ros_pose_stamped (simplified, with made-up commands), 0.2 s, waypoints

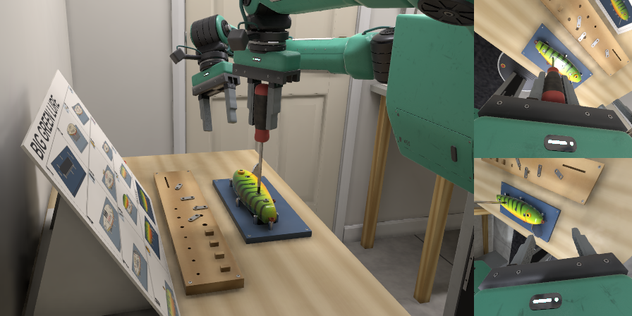R 513 -240 111, 0 49 -87, 50 -75 -43, 70. L 489 -16 176, 0 0 -100, 52 -85 0, 29. Base. Camera 747 725 387, -26 -90 -34, -96 27 3
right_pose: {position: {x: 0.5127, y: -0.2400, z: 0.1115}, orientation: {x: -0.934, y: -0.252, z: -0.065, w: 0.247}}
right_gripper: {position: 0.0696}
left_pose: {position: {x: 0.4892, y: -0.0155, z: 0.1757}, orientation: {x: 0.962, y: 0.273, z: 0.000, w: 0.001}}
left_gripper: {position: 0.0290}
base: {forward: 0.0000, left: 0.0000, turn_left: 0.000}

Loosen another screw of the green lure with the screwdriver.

right_pose: {position: {x: 0.5130, y: -0.2402, z: 0.1113}, orientation: {x: -0.933, y: -0.252, z: -0.065, w: 0.247}}
left_pose: {position: {x: 0.4899, y: -0.0156, z: 0.1747}, orientation: {x: 0.870, y: 0.493, z: 0.000, w: 0.000}}
left_gripper: {position: 0.0187}
